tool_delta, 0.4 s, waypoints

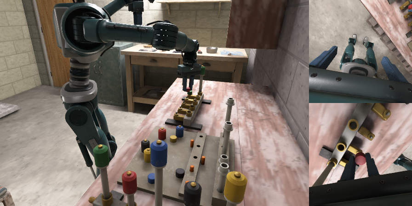R 167 353 988, -2 100 0, -91 -1 -42, 25. L -89 68 1168, 0 100 0, 25 0 -97, 110. Base. Camera 458, 0 40 92, 100 0 0

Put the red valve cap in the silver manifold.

R486492507501500503475 L500500500
